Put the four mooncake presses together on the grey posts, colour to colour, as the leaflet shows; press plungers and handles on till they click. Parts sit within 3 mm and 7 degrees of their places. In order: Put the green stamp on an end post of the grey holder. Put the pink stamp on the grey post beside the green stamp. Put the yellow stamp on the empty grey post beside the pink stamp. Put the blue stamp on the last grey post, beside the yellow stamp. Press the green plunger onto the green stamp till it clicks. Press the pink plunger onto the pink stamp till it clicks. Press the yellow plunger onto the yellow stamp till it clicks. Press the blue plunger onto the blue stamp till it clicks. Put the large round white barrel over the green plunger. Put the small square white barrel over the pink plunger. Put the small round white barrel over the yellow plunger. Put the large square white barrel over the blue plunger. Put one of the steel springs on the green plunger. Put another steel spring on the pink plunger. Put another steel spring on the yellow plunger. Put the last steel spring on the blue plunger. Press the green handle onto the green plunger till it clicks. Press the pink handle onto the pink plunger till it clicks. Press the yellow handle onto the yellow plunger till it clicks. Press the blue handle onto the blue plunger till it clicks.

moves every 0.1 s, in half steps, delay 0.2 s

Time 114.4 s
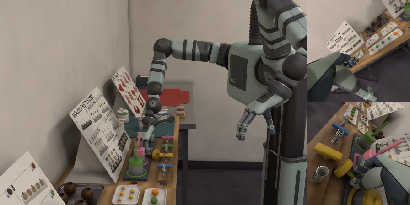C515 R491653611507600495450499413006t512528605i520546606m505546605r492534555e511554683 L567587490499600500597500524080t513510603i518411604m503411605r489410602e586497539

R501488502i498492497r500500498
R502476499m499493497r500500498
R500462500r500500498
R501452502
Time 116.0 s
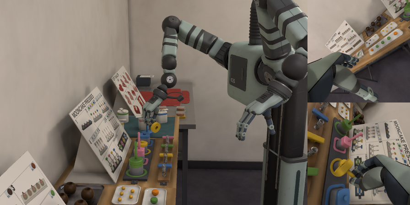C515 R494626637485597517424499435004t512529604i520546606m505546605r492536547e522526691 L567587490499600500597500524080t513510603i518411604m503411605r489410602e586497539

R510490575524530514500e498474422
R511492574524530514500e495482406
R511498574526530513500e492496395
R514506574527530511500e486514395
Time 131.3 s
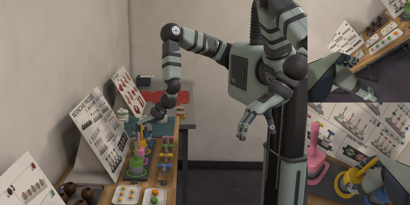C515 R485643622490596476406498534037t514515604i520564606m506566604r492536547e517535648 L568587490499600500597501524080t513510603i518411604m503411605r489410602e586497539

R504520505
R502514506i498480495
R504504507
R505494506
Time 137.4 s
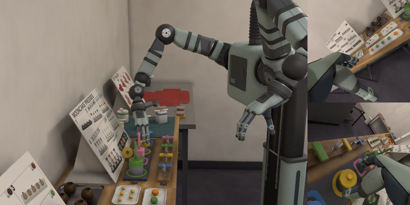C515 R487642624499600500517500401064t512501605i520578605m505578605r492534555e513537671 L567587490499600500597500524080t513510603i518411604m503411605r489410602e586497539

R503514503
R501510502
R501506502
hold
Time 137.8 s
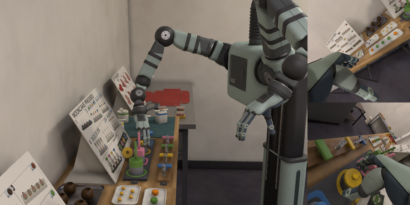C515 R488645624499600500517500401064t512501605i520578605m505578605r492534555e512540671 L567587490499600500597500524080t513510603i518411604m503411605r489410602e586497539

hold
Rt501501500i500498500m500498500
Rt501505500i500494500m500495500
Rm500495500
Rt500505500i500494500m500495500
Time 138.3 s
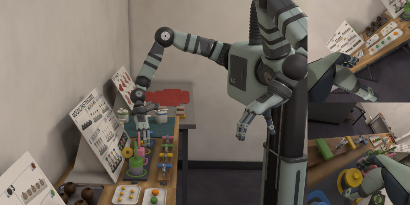C515 R488645624499600500517500401061t513502605i520575605m505576605r492534555e512540671 L567587490499600500597500524080t513510603i518411604m503411605r489410602e586497539

Rt500504500i500495500m500495500
Rt500504500i500495500m500495500
Rt500504500i500495500m500495500
Rt500504500i500495500m500495500
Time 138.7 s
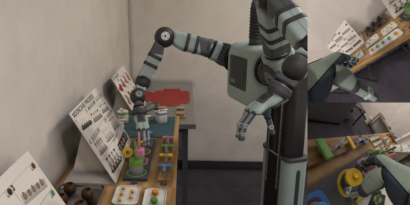C515 R488645624499600500517500401048t513508605i520568605m505569605r492534555e512540671 L567587490499600500597500524080t513510603i518411604m503411605r489410602e586497539

Rt500504500i500495500m500495500
Rt500504500i500495500m500495500
Rt500502500i500499500m500499500
Rt500509499i499497500m500496499r500500499
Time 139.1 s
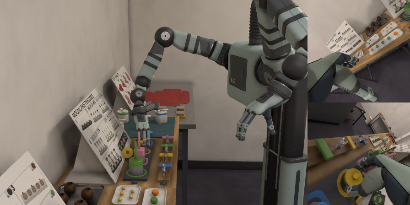C515 R488645624499600500517500401041t513510605i520564605m505565606r492534555e512540671 L567587490499600500597500524080t513510603i518411604m503411605r489410602e586497539

Rt501516498i499494499m500493498r500500497
Rt501518497i499492498m500492497
Rt501518497i499489498m500489497r500500498
R503496503r500500498
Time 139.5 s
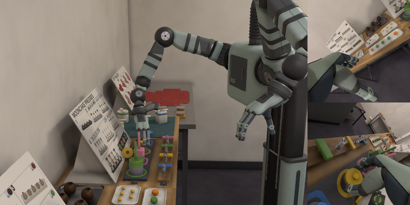C515 R488645624499600500517500401039t513513604i520564605m505565605r492534553e512540671 L567588490499600500597500524080t513510603i518411604m503411605r489410602e586497539

R501494502r500500498
R501492502m500491498r500500498
R501490502
Rt502518497r500500498
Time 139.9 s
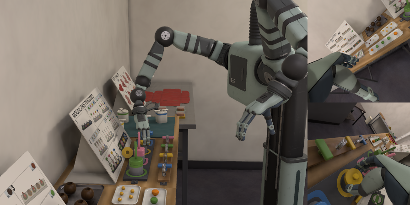C515 R488645624499600500517500401038t513513605i520563605m505564605r492534551e513539671 L567587490499600500597500524080t513510603i518411604m503411605r489410602e586497539

hold
hold
R491500495500500497500r500501498
R481500487
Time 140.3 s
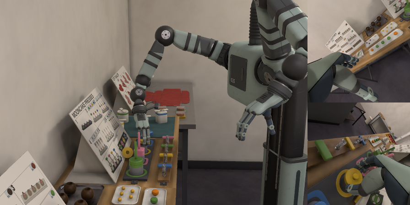C515 R488644624499600500517500401038t513513605i520563605m505564605r492534549e513539671 L567587490499600500597500524080t513510603i518411604m503411605r489410602e586497539

R484502490
R495504497
R500506500r499501499
R503506500
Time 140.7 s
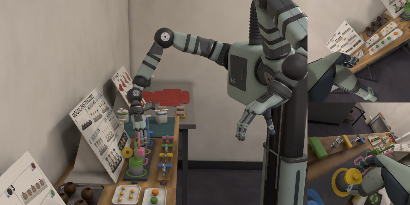C515 R485645622501600500517500401038t514512605i520563605m505563605r492535547e512541670 L567588490500600500597500524080t513510603i518411604m503411605r489410602e586497539

R503506500
hold
hold
hold
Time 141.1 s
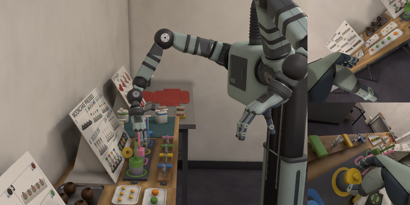C515 R485645622500600500517500401038t513512605i520563605m505563605r491536546e512542670 L567587490499600500597501524080t513510603i518411604m503411605r489410602e586497539

Rt500509499i499495499m500496499
Rt499500500i500499500m500499500
Rt500499500i500501500m500501500
hold
Rt501500500i500501500m500501500
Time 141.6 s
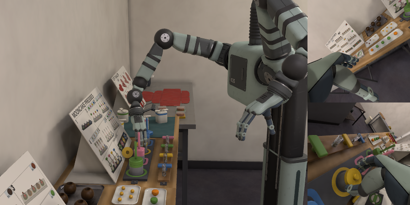C515 R485646622500600500517500401041t513510605i520563605m505564606r491536546e512542670 L567588490499600500597500524080t513510603i518411604m503411605r489410602e586497539

Ri500502500m500502500
Rt500496500i500506500m500505500
Rt500492500i500509500m500508500r500499504
Rt499492500i500509500m500509500r500499505
Rt499496500r500500505
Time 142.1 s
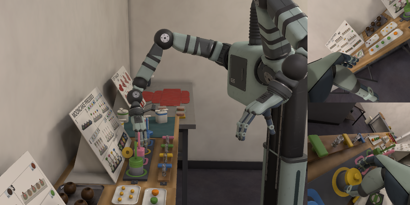C515 R485646622500600500517500401051t513506605i520570605m505570605r491536547e512542670 L567587490499600500597500524080t513510603i518411604m503411605r489410602e586497539

Rr501499504
Rt500501500r501499504
R501488502
R501472502500502500500
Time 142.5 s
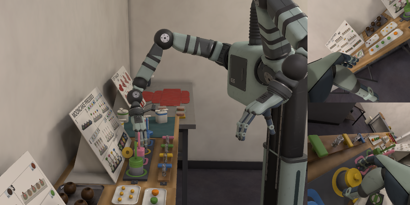C515 R485646622500600500517500401060t513502605i520575605m505576605r492534554e512542670 L567587490499600500597500524080t513510603i518411604m503411605r489410602e586497539

R498460501499508498500t500502500i499497500m500497500
R498458501497514497500t500506500i499493500m500493500
R496462501499522496500t500509500i500490500m500490500e509478524
R493472501498528494500t500511500i500489500m500489500e507484525
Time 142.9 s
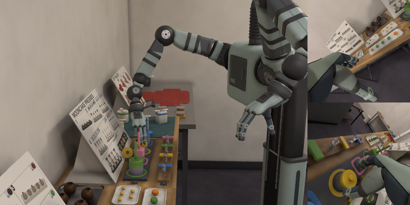C515 R484639622502600499512499401055t513505605i520572605m505573605r492534555e513537672 L567587490499600500597500524080t513510603i518411604m503411605r489410602e586497539

R493478501496534495500t500510500i500489500m500489500
R492482499496536495500t500510500i500489500m500489500
R490484500495538494500t500510500i500495500m500494500
R492486499495538494500t500504500i500496500m500496500
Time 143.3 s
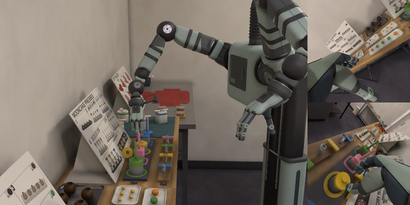C515 R482634622505600496486497401026t513519605i520557606m505557606r492534555e515533676 L567587490499600500597500524080t513510603i518411604m503411605r489410602e586497539

R493486501495538494500t500504500
R493488501495538497500t500504499i500497499m500497499
R491488502495538497500t500501500i500499500m500499500
R492488499492538496500t500501500
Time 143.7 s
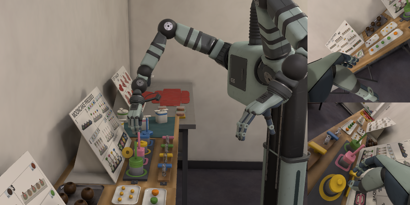C515 R480631621507599490459494409017t513524605i520554605m505554605r492534555e516531680 L567587490499600500597500524080t513510603i518411604m503411605r489410602e586497539

R492490499492538496500
R493494501493538498500
R493494501493538498500
R493496501493538498500
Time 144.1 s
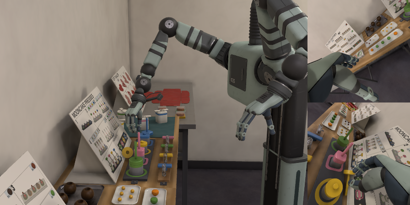C515 R478630621507598484438491422017t513525605i520554606m505554606r492534555e517530682 L567587490499600500597500524080t513510603i518411604m503411605r489410602e586497539

R493496498493538498500
R493498501493538501500
R493500501493538501500
R494504499493538501500
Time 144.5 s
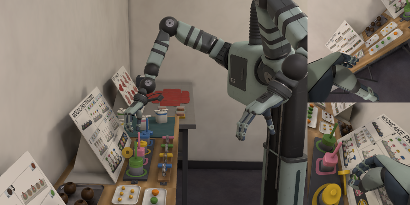C515 R476629620502597477419488442017t513525605i520554606m505554606r492534555e518529682 L567587490499600500597500524080t513510603i518411604m503411605r489410602e586497539

R493506498493538501500
R494508499493538501500
R493510501493538501500
R494512499493538504500e490518475
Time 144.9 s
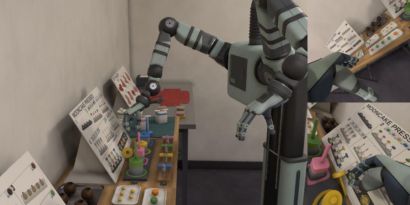C515 R474630620495596472407486467017t513525605i520554606m505554606r492534555e517530679 L567587490499600500597500524080t513510603i518411604m503411605r489410602e586497539

R494514499493536504500
R494518499494534502500
R494522499495530504500
R497530500497524503500
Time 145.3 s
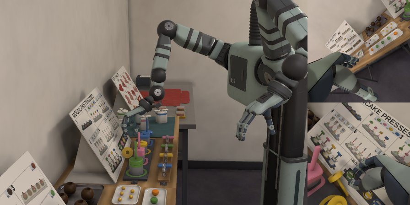C515 R472633619486594470402483493017t513525605i520554606m505554606r492534555e515534673 L567587490499600500597500524080t513510603i518411604m503411605r489410602e586497539

R500534500497518503500
R498534501498512501500
R501524502
hold
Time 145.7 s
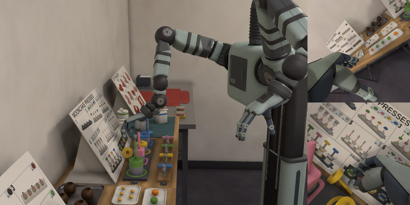C515 R472640619481593470402482507017t513525605i520554606m505554606r492534555e512541668 L567588490499600500597500524080t513510603i518411604m503411605r489410602e586497539

hold
R501498502
hold
R499506498
R498516491500502500500
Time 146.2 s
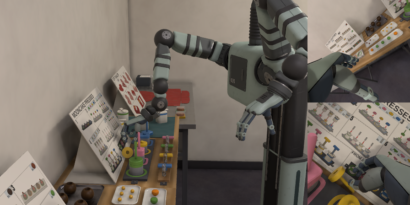C515 R472641619480593470402482508017t513525605i520554606m505554606r492534555e512542667 L567587490499600500597500524080t513510603i518411604m503411605r489410602e586497539

R498526488
R499530486
R498530488
R500524490
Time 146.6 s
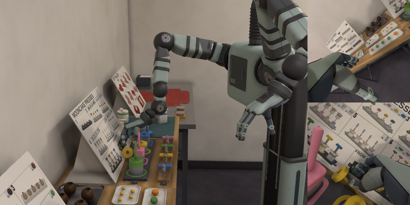C515 R471646616480593470402482509017t513525605i520554606m505554606r492534555e511547664 L567588490499600500597500524080t513510603i518411604m503411605r489410602e586497539

R501520494
R499514496m500501500
R499510498
Rm500502500
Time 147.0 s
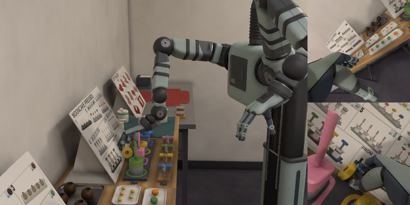C515 R471651614480593470402482509016t513525605i520554606m505553605r492534555e510551661 L567587490499600500597501524080t513510603i518411604m503411605r489410602e586497539

hold
Rt500503500i500497500m500500501
Rt500506500i500494500m500497501
Ri500494500m500496501
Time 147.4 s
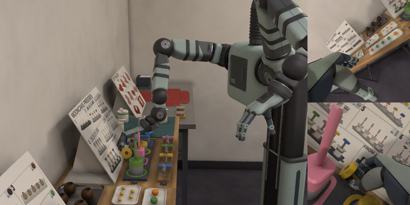C515 R470651614480593470402482509015t513525605i520553606m505552605r492534555e510551661 L567588490499600500597500524080t513510603i518411604m503411605r489410602e586497539

Rt500506500i500493500m500495500
Rt500506500i500496500m500494500
Rt499500499i500499499m500494499
Rt500505498i499494498m500498499
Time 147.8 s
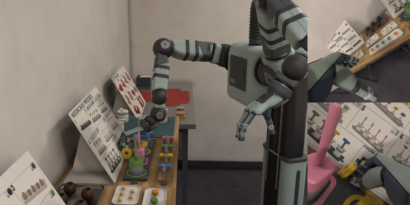C515 R470651614480593470402482509006t513530605i521549607m505548606r492534555e510551661 L567588490500600500597500524080t513510603i518411604m503411605r489410602e586497539

Rt500511496i498492497m500497497r500500499
Rt501516495i498491497m500496497r500500497
Rt501513496i498493498
R503498503r500500498
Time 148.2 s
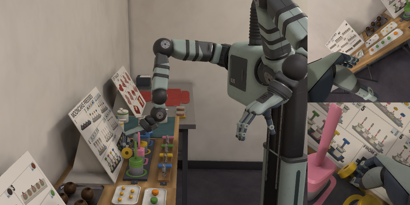C515 R470651614480593470402482509004t513531605i520548606m506547605r492534554e510551661 L567588490499600500597500524080t513510603i518411604m503411605r489410602e586497539

R502490506i498492497r500500498
R505476512r500500498
R505454519t501513496i499492497r500500498
R506440523r500500498
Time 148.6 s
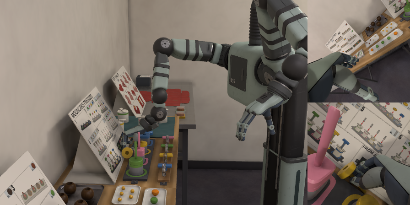C515 R471649615480593470402482509004t513531605i520547606m506547605r492534551e511549662 L567588490499600500597500524080t513510603i518411604m503411605r489410602e586497539

R509446524503500500500t502514495r500500498
R513458525510500500500m499494498r500501498
R518458537517502496500
R525454552525502495500m499494497
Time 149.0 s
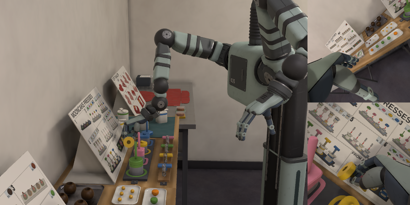C515 R473638621480595475402482508003t512531605i521547606m506547606r492535548e513540666 L567587490499600500597501524080t513510603i518411604m503411605r489410602e586497539

R533454566532502495500t503515494i498492497m499493496r499501499
R538460575533504493500t503516494
R539466576536504494500e520460496
R541472578538504492500m500494497
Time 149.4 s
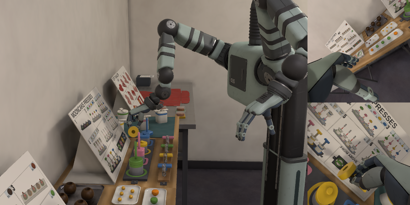C515 R478630633484598493401484506003t513531605i521547606m505547605r491536547e517529667 L567588490499600500597500524080t513510603i518411604m503411605r489410602e586497539

R539476576538504492500
R538482578536504494500
R538492578536504494500
R539500579538504492500
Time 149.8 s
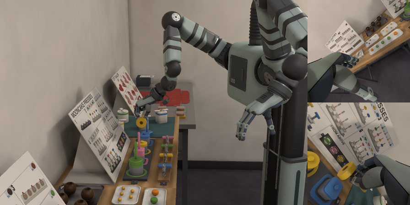C515 R486625649489598519401487505003t513531605i521547606m505547605r491536547e521522665 L567588490499600500597500524080t513510603i518411604m503411605r489410602e586497539

R539510576538504492500
R541518578538504492500
R539522576535502492500e489536449
R539524579535504492500e490542441
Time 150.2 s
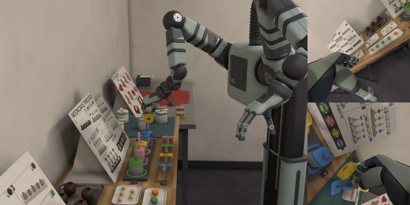C515 R494627666494589544401491505003t513531605i521547606m505547605r491536547e521524658 L567587490499600500597500524080t513510603i518411604m503411605r489410602e586497539

R539526579536504494500e492556427
R541530578536504494500e493570425
R539532576536504494500
R538532578536504494500
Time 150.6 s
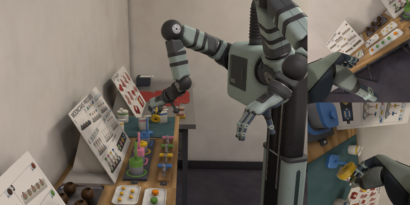C515 R502632683500575566400495506003t513531605i521547606m505547605r491536547e519535644 L567588490499600500597500524080t513510603i518411604m503411605r489410602e586497539

R536532576535502492500
R534534570532502492500e501600466
R530536558527502496500e504596471
R524536545522502498500e504584486
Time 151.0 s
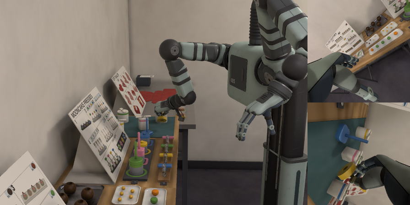C515 R510638699505557582400499507003t513531605i521547606m505547605r491536547e517555637 L567587490499600500597500524080t513510603i518411604m503411605r489410602e586497539

R518530532514502499500
R511522522509502498500
R507514512
R504506507502500499500
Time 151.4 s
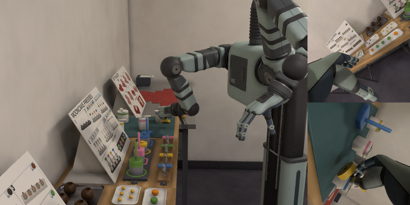C515 R513644706507547588400499508003t513531605i521547606m505547605r491536547e518569636 L567587490499600500597500524080t513510603i518411604m503411605r489410602e586497539

hold
hold
R503508500
R501514502t504516494
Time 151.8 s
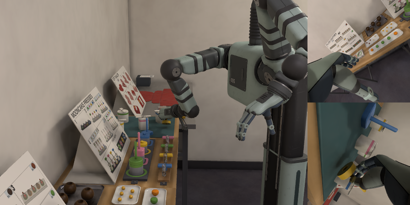C515 R513645706507546589400500508003t513531605i521547606m505547605r491536547e518571636 L567588490499600500597500524080t513510603i518411604m503411605r489410602e586497539

R501516502
R501510502t503513496i498493498m500496498
R501506502t500504499i499498500m500499500
Rt499500500i500500499m500501500
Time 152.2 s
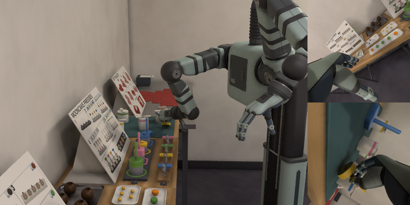C515 R513648706507546589400500508003t513531605i521547606m505547605r491536547e518573636 L567588490499600500597500524080t513510603i518411604m503411605r489410602e586497539

R503502503t500499500i500501500
hold
Rt501500500i500501500m500501500
Rt501498500i500503500m500503500
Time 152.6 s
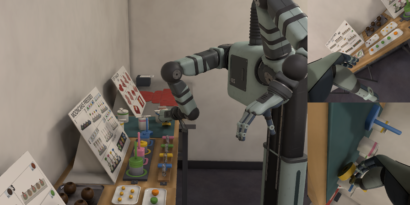C515 R513648706507546589400500508007t512529605i521548606m505548605r491536547e518573636 L567588490499600500597500524080t513510603i518411604m503411605r489410602e586497539

Rt501494499i500508499m500507500r500499502
Rt501491499i500510499m500509500r500499504
Rt500493499i499508499
Ri499504500m500504500r501499505
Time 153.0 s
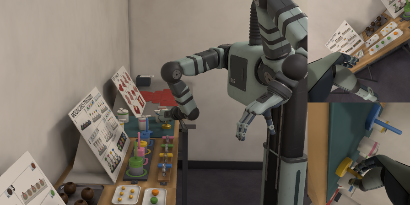C515 R513648706507546589400500508021t513522604i521557605m505556605r491535550e518573636 L567588490499600500597500524080t513510603i518411604m503411605r489410602e586497539

Rr501499504
R501498502r500499504
R501492494
R500482484r500500501
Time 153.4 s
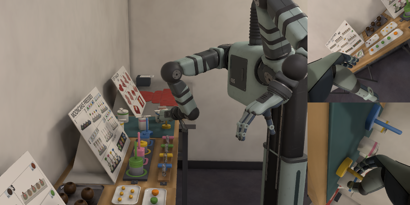C515 R513648706507546589400500508026t513520604i520559605m505558605r492534555e518573636 L567588490499600500597500524080t513510603i518411604m503411605r489410602e586497539

R498470476
R498460473
R500452472
R501452476
